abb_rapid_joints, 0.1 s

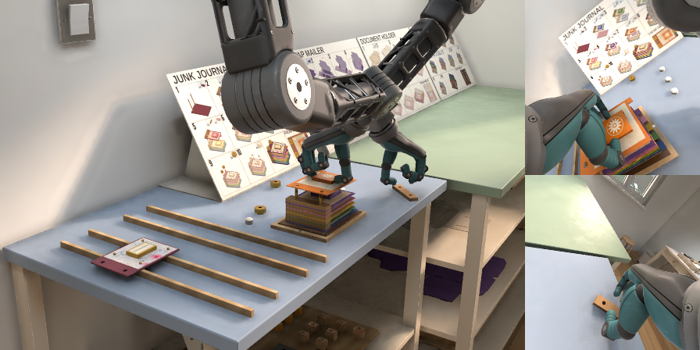R joints 33 51 -107 106 37 -88 -163, 155 -322 16, 0 0 -100, -43 -90 0, 17, tips 17 25 107, 17 69 108, 7 43 74, -10 40 66. L joints -19 5 -71 97 -53 -85 91, 150 -68 80, 0 0 -100, -96 -29 0, 25, tips 17 -19 107, 16 -74 107, 6 -45 63, -10 -43 56. Torso joints 648. Base. Camera -704 787 496, 74 -60 -32, -63 -78 0
T_ROB_R: MoveAbsJ [33.2,51.1,-107.4,106.2,37.3,-87.5,-163.0], vmax, fine, tool0;
T_ROB_R: g_MoveTo 16.7;
T_ROB_R: Set_thumb [16.7,24.8,106.7];
T_ROB_R: Set_index [17.1,69.4,107.9];
T_ROB_R: Set_middle [6.5,43.5,74.2];
T_ROB_R: Set_ring [-9.8,40.4,65.7];
T_ROB_L: MoveAbsJ [-19.1,5.4,-70.9,97.1,-53.5,-85.4,91.2], vmax, fine, tool0;
T_ROB_L: g_MoveTo 25.0;
T_ROB_L: Set_thumb [16.7,-19.3,106.6];
T_ROB_L: Set_index [16.4,-73.7,107.3];
T_ROB_L: Set_middle [6.3,-44.9,62.6];
T_ROB_L: Set_ring [-9.9,-43.3,55.7];
Set_torso [648.2];
Set_base [0.0,0.0,0.0];

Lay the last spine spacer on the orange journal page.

T_ROB_R: g_MoveTo 16.6;
T_ROB_R: Set_thumb [16.6,24.2,106.5];
T_ROB_R: Set_index [17.2,69.3,107.9];
T_ROB_R: Set_middle [6.5,43.5,74.3];
T_ROB_R: Set_ring [-9.8,40.8,65.4];
T_ROB_L: MoveAbsJ [-19.1,5.3,-70.9,96.7,-53.5,-85.1,91.4], vmax, fine, tool0;
T_ROB_L: g_MoveTo 9.7;
T_ROB_L: Set_thumb [16.3,-23.4,105.6];
T_ROB_L: Set_index [17.4,-69.0,106.7];
T_ROB_L: Set_ring [-9.9,-43.4,55.7];
Set_base [0.0,-0.2,0.0];
